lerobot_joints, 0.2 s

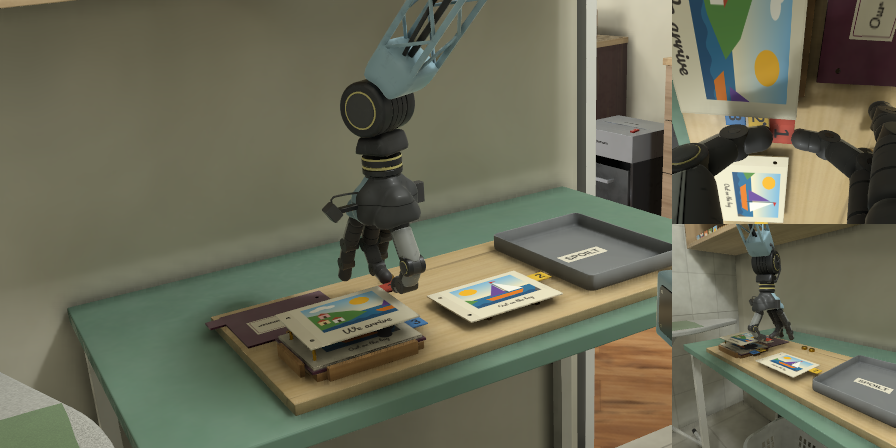R joints -51 36 -4 103 4 41 24, 504 495 75, 0 0 -100, 93 36 0, 18, tips 0 -24 159, 30 99 175, 0 18 160, -30 99 175. Torso joints 475. Camera -702 654 574, 95 -6 -31, -10 -99 -9
{"j1.pos": -51.4, "j2.pos": 36.4, "j3.pos": -4.4, "j4.pos": 102.6, "j5.pos": 3.8, "j6.pos": 41.3, "j7.pos": 24.1, "grip.pos": 12, "thumb_x.pos": 0.0, "thumb_y.pos": -24.0, "thumb_z.pos": 158.9, "index_x.pos": 30.3, "index_y.pos": 99.5, "index_z.pos": 174.9, "middle_x.pos": 0.0, "middle_y.pos": 17.8, "middle_z.pos": 160.4, "ring_x.pos": -30.3, "ring_y.pos": 99.3, "ring_z.pos": 174.9, "t1.pos": 475.3}

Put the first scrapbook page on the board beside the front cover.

{"j1.pos": -50.3, "j2.pos": 39.8, "j3.pos": -4.2, "j4.pos": 95.7, "j5.pos": 3.7, "j6.pos": 44.8, "j7.pos": 23.5, "grip.pos": 2, "thumb_x.pos": 0.0, "thumb_y.pos": -7.0, "thumb_z.pos": 148.9, "index_x.pos": 30.3, "index_y.pos": 99.3, "index_z.pos": 175.0, "middle_x.pos": 0.0, "middle_y.pos": -7.7, "middle_z.pos": 144.3, "ring_x.pos": -30.3, "ring_y.pos": 99.2, "ring_z.pos": 175.0, "t1.pos": 475.3}
